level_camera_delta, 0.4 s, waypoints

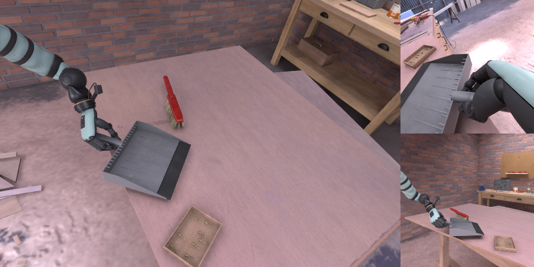R -193 654 531, 74 67 0, -22 24 -94, 11, tips 15 32 124, 22 63 125, 5 53 125, -11 52 121, -29 53 109. Base. Camera 1536, 11 72 68, 99 -15 0

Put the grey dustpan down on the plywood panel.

R501519505503500503489t506536483i498474488m500491495r500501500l500500500 B500500500
